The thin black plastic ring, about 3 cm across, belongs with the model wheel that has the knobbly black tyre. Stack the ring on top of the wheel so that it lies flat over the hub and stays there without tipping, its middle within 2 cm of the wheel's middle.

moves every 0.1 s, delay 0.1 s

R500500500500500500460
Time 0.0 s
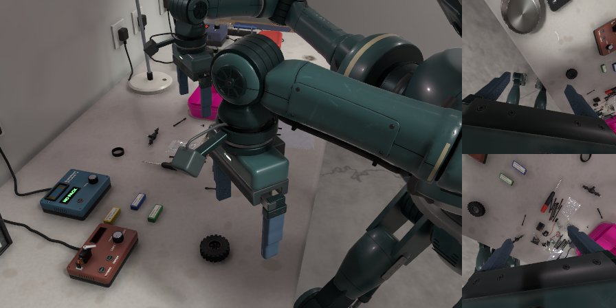C535 R481619466499600500453499588110e535579517 L504603354500600500453500588110e569559316

R499507504500502501460
R497518511500505501460e502525507
R495525514500507502460e507515507
R494525513500507502466e511499506
R495522513500507502500e512491505
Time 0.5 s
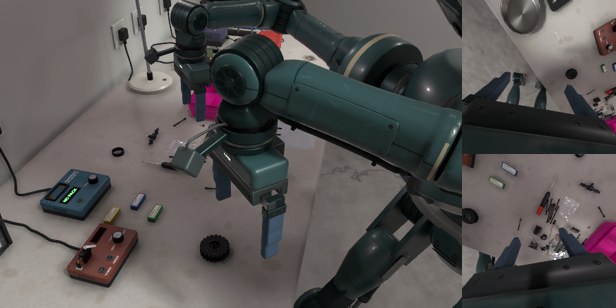C535 R480627471497600500460499592074e536586519 L504604354500600500453500588110e569559316

R494523515500507502500
R488529519500509503500
R481536523500512503500
R471537524500513504500
R462532522500513504500
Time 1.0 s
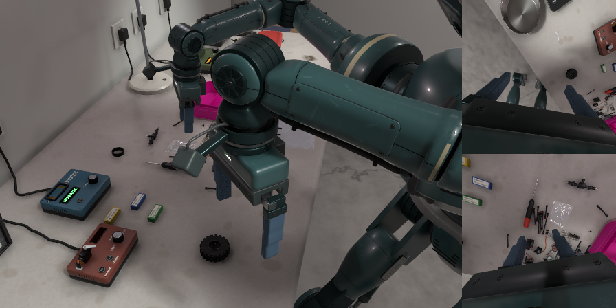C535 R473643482492600500478498597053e540582521 L504603354500600500453500588110e569559316

R454523518500514504500
R450515513500514504500
R447509508500514504500
R445505504500514504500
R445505503500514504500
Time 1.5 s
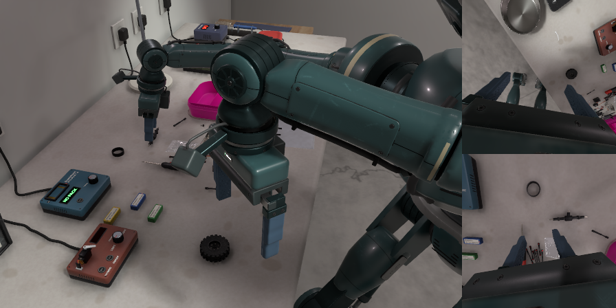C535 R443653490485599502507499600053e522616507 L504603354500600500453500588110e569559316

R447509503500513504500
R460515501500511504500
R477520500501509504500
R490515501
R497507500500502501500
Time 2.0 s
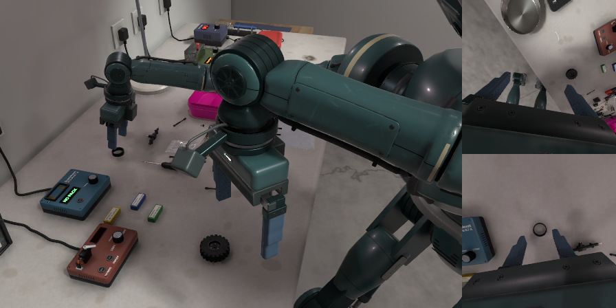C535 R425661492480598506525499597053e510619490 L504603354500600500453500588110e569559316

hold
hold
hold
R499507502500500500497
R499514504
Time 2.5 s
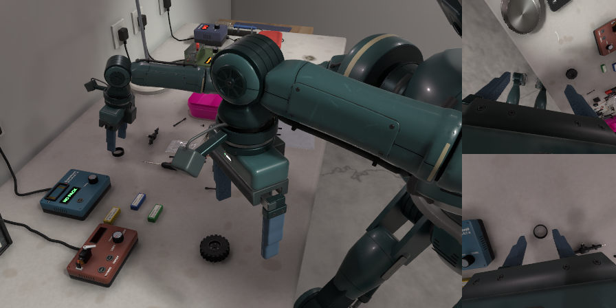C535 R425662492480598506526500597052e510619490 L504603354500600500453500588110e569559316

R499517503500500500497
R499514501500500500497
R499510500500500500497
R499506500500500500497
R499503500500500500496
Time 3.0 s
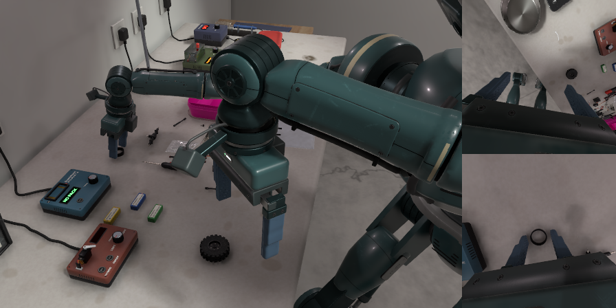C535 R424668493480598506526500597044e510621489 L504603354500600500453500588110e569559316

hold
hold
R500500500500500500497
hold
R500500500500500500497
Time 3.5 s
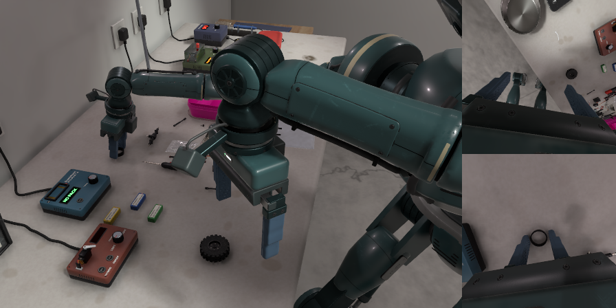C535 R424669493480598506526500597039e510621489 L504603354500600500453500588110e569559316

hold
R500500500500500500497
hold
R500500500500500500497
hold
hold
R500500500500500500497
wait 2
R502489500
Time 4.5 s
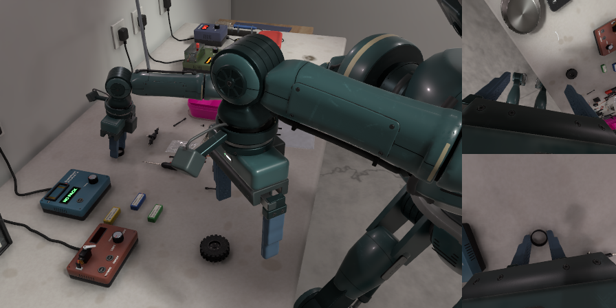C535 R424669493480598506526500597032e510621489 L504603354500600500453500588110e569559316

R504477498500499500500
R509466493500496500500
R514460486500492500500e509490518
R522468476500490500500
R528479466499490500500
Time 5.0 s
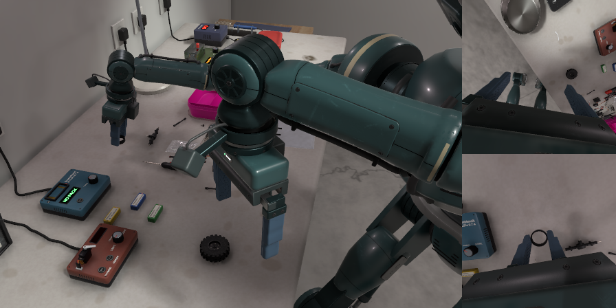C535 R429653488479598504518499598032e514617497 L504603354500600500453500588110e569559316

R530491461499490499500
R531498460499490499500
R532500458499490499500
R532500458499490499500
R531500458500490500500
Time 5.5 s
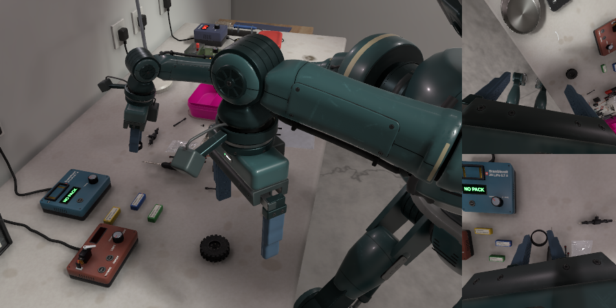C535 R446649466479598500498500600032e519620502 L504603354500600500453500588110e569559316

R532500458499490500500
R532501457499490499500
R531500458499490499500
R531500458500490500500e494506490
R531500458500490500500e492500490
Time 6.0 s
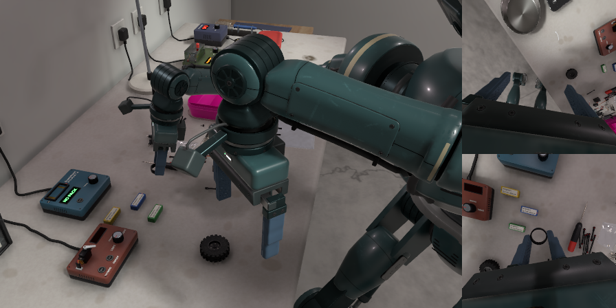C535 R463649443479598496479500598032e518624499 L504603354500600500453500588110e569559316

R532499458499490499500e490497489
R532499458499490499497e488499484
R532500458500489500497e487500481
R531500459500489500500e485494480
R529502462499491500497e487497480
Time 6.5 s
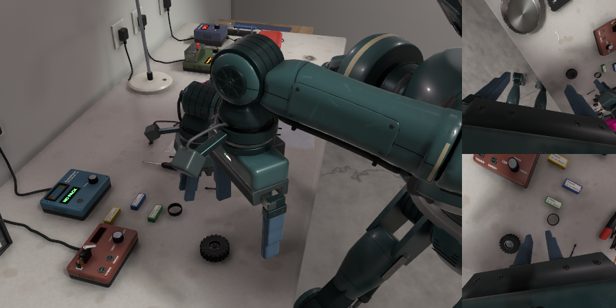C535 R481649420480598493460499592027e511622490 L504603354500600500453500588110e569559316

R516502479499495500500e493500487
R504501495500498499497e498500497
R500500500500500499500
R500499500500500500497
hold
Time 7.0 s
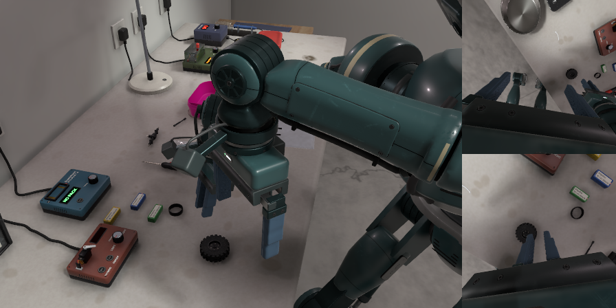C535 R486650412481598491455500589018e509622486 L504603354500600500453500588110e569559316

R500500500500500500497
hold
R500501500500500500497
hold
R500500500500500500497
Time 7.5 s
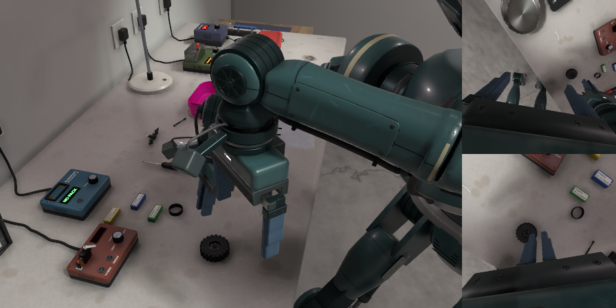C535 R487650412481598491454499589012e509622486 L504603354500600500453500588110e569559317

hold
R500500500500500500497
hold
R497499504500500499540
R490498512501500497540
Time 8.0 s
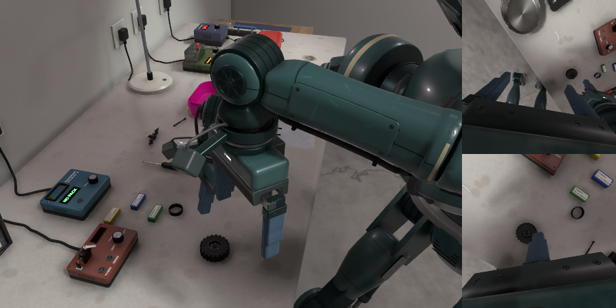C535 R486650412481598491454499589000e509622487 L504603354500600500453500588110e569559317

R483498521502500495540
R476498530504500494540
R472501535504499493540
R472508536504499492540
R477516530504500493539
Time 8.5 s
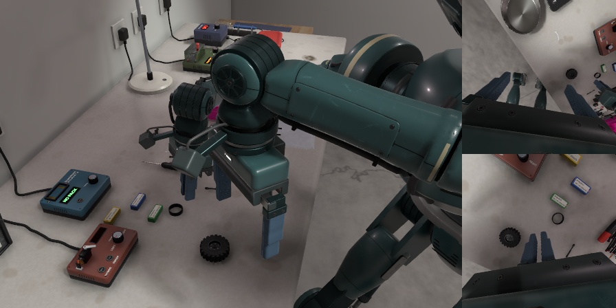C535 R475650427493600496454500589019e511618493 L504603354500600500453500588110e569559316

R487521519503500495500
R496519508502500497500
R499510502
R500503500
R500500500
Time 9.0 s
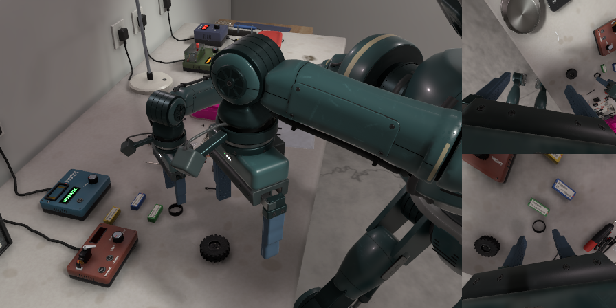C535 R470658434500600500454500589053e512619494 L504603354500600500453500588110e569559317

hold
hold
R498511500500500500497
R497523500
R498525500500500500497
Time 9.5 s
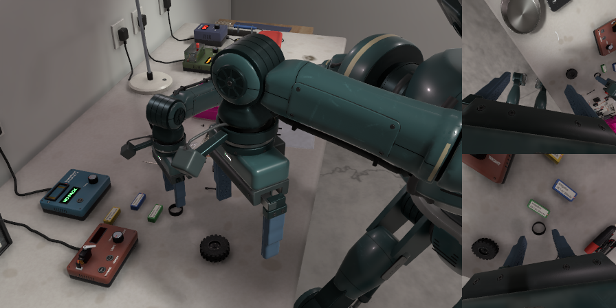C535 R469663434500600500454500589050e513621494 L504603354500600500453500588110e569559317

R499521500500500500497
R500515500500500500497
R500509500500500500497
R500504500500500500496
hold
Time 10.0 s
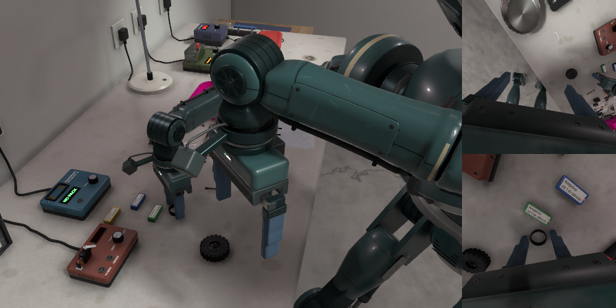C535 R469670434500600500454500589042e513623494 L504603354500600500453500588110e569559317

hold
R500500500500500500497
hold
R500500500500500500497
hold
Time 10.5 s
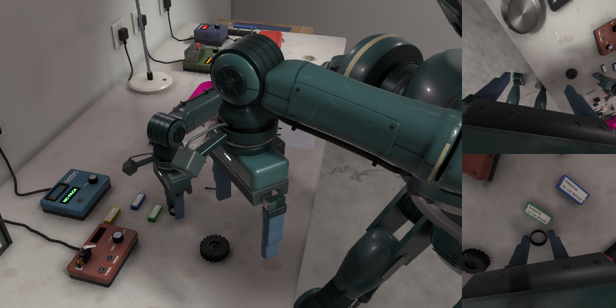C535 R469670434500600500454500589036e513623494 L504603354500600500453500588110e569559317

R500500500500500500497
hold
R500500500500500500497
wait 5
R500490500
R501479499
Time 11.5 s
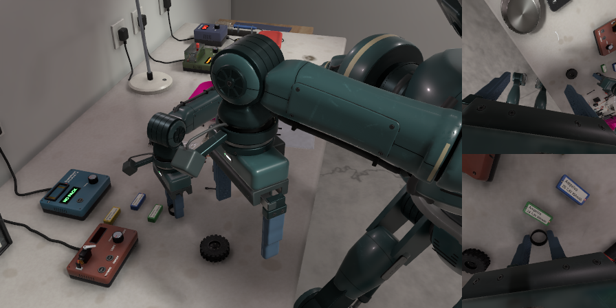C535 R469668434500600500454500589033e513623494 L504603354500600500453500588110e569559317

R503467495
R508461489
R516467479e490489490
R523477471e488484488
R527488466e488488485
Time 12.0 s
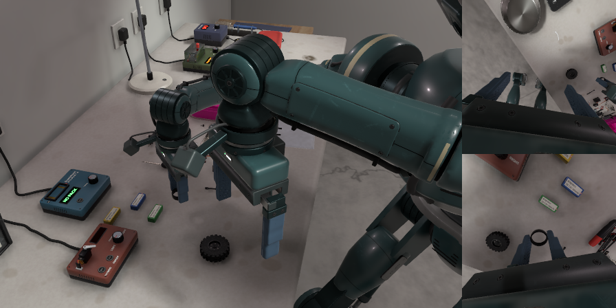C535 R476652426500600500454500589033e509617490 L504603354500600500453500588110e569559317

R530497463e488493480
R530502463e489497478
R528504465e490498477
R523506471e492498481
R516507480e495500487
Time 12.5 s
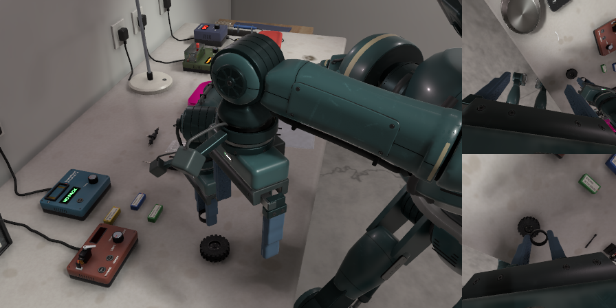C535 R491652407500600500454500589033e503614478 L504603354500600500453500588110e569559316

R508504490e498501494
R503501496
hold
hold
hold
R499511500
